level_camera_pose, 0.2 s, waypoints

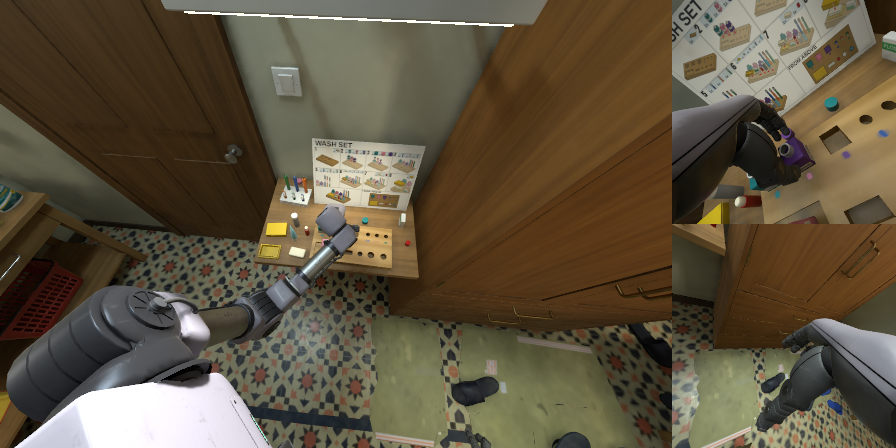R 310 772 -224, 0 100 0, 71 0 70, 96, tips 15 -12 123, 26 105 124, 5 106 125, -16 106 122, -40 102 103. L 12 768 444, 0 100 0, -13 0 -99, 47, tips 15 -16 124, 23 -78 125, 5 -78 126, -11 -40 66, -27 -38 59. Base. Head 45 60. Camera 856, 0 87 50, 100 0 0
R578693194500600500571500570096t500500500i500500500m500500500r500500500l500500500 L503692361500600500487500401047t500500500i500500500m500500500r500500500l500500500 B500500500 E500500

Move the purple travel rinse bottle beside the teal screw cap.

L503696361500600500487500401045t500498500m500502500l500500499
